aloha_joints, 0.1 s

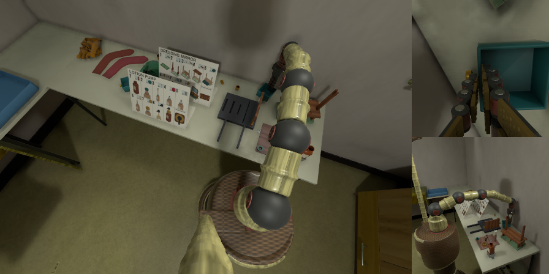R joints 17 69 11 36 0 64 -66, 822 -249 96, -1 0 -100, -75 66 1, 4. Torso joints 319. Base. Head 2 67. Camera 40 190 986, 39 1 -92, 3 -100 0
[0.304, 1.213, 0.192, 0.624, -0.005, 1.116, -1.156, 0.03, 0.319, 0.000, 0.000, 0.000, 0.028, 1.166]

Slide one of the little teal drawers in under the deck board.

[0.304, 1.217, 0.190, 0.621, -0.004, 1.118, -1.157, 0.00, 0.318, 0.000, 0.000, 0.000, 0.028, 1.166]
